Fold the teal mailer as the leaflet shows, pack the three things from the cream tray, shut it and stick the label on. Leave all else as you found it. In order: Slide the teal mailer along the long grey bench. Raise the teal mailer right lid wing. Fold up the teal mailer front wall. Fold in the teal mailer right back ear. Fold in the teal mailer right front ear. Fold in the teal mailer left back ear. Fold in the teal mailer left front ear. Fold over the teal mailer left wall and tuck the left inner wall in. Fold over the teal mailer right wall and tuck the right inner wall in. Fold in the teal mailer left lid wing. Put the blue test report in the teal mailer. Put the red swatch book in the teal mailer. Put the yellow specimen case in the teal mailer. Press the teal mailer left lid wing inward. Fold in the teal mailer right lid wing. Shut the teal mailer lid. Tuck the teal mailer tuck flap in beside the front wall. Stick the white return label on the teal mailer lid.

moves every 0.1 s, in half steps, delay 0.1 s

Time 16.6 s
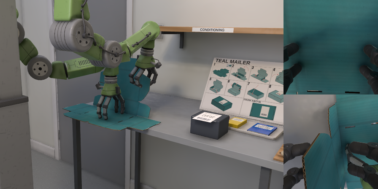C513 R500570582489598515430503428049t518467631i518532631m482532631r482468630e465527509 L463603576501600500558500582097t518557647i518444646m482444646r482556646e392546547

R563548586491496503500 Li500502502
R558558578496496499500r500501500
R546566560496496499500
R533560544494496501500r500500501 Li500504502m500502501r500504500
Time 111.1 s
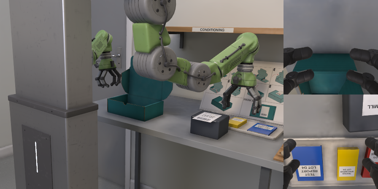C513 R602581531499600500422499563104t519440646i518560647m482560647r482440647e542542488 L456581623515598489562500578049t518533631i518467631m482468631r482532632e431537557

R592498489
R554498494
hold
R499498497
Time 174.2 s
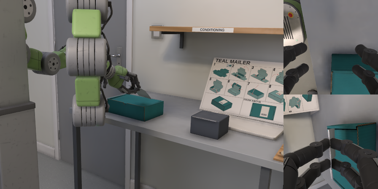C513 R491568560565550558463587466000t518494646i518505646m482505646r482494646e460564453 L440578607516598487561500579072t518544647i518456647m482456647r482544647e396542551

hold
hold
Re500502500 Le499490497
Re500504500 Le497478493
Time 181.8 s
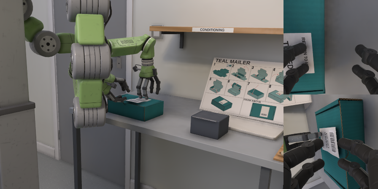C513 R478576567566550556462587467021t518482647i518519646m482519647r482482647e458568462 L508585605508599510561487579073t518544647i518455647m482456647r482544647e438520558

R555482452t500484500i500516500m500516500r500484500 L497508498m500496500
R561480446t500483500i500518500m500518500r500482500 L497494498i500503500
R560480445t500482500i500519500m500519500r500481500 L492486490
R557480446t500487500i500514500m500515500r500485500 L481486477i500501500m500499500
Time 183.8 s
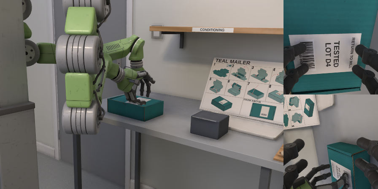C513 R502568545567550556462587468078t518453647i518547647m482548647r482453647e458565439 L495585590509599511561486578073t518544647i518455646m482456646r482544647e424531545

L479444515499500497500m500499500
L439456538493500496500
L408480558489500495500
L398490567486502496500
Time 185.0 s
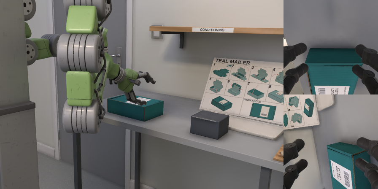C513 R502569546566550556462587468078t518453647i518547647m482548647r482453647e458564438 L451574620516598489562498579073t518544647i518456647m482455647r482544647e403523560

hold
hold
hold
hold
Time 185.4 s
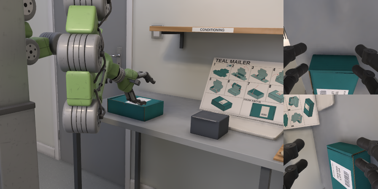C513 R502569546567550556462587468078t518453647i518547647m482548647r482453647e458564438 L446574623516598487561500579073t518544647i518456647m482455647r482544647e402522562

hold
L498500499
hold
R498500499
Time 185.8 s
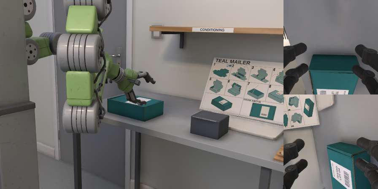C513 R502569546566550556462587468078t518453647i518547647m482548647r482453647e458564438 L446574623516598487561500579073t518544647i518456647m482455647r482544647e402522562

hold
hold
hold
hold
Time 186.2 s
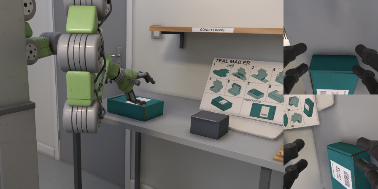C513 R502569546567550556462587468078t518453647i518547647m482548647r482453647e458564439 L446574623516598487561500579073t518544647i518456647m482455647r482544647e402522562

hold
hold
hold
hold
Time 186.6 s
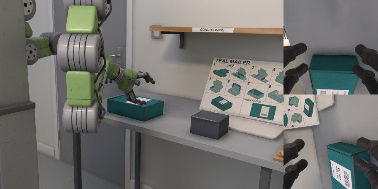C513 R502569546566550556462587468078t518453647i518547647m482548647r482453647e458564439 L446574623516598487561500579073t518544647i518456647m482455647r482544647e402522562

done
